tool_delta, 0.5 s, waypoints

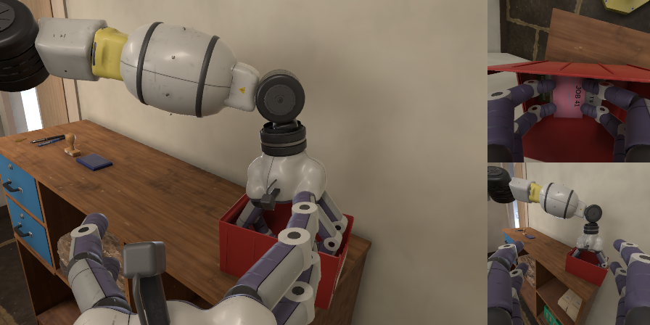R -34 247 334, 0 7 100, 99 -16 1, 202, tips 29 -117 235, 29 116 235, -29 116 235, -29 -116 235. L 125 479 603, 16 98 -7, -90 18 40, 54, tips 29 40 219, 29 -40 219, -29 -41 219, -29 41 220. Camera 1472, 2 41 91, 100 -5 0

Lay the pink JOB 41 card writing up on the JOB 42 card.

R500500500i500500500r500500500 L500499490499500500515t500507514i500492514m500493514r500505512
